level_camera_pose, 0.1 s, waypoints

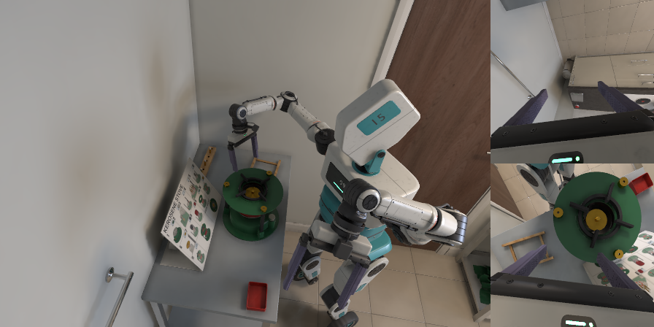R 45 1141 1135, 17 96 -22, -69 -4 -72, 128. L 192 780 348, -31 83 -47, 95 24 -20, 128. Base. Camera 1398, 3 71 70, 100 -4 0
R511785534517596478431496428128 L548695337469583453595524480128 B500500500

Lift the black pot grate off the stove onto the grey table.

R511785524514598484427500432128 L548695337469583454595524479128
